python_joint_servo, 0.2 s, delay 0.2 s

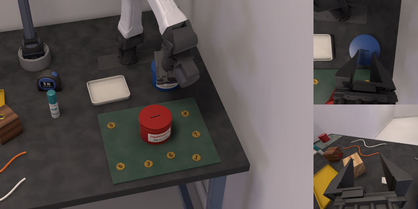R joints -61 15 137 65 16 54, 301 -379 119, 77 60 -22, 61 -79 -3, 75. L joints -17 10 110 85 100 -23, 207 396 96, -46 4 -89, 13 99 -2, 36. Camera 1356 94 1136, -68 16 -72, 23 97 0
right.servo_j([-1.070, 0.264, 2.388, 1.132, 0.275, 0.939])
right.gripper.move(0.075)
left.servo_j([-0.304, 0.176, 1.919, 1.492, 1.748, -0.403])
left.gripper.move(0.036)

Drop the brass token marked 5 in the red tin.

left.servo_j([-0.169, 0.082, 1.870, 1.489, 1.788, -0.437])
